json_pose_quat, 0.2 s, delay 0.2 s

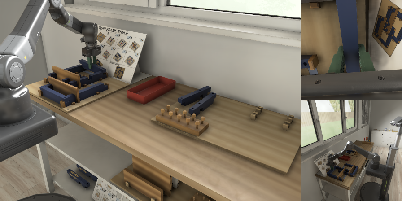R 683 293 65, 0 6 -100, 100 2 0, 24. Base. Camera -293 -989 609, 69 58 -44, 64 -77 0
{"arm": {"position": [0.683, 0.293, 0.065], "rotation": [0.023, -0.701, -0.712, -0.023], "gripper": 0.024}, "base": [0.000, 0.000, 0.000]}

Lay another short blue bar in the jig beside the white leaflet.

{"arm": {"position": [0.683, 0.294, 0.055], "rotation": [0.003, -0.700, -0.714, -0.002], "gripper": 0.000}}
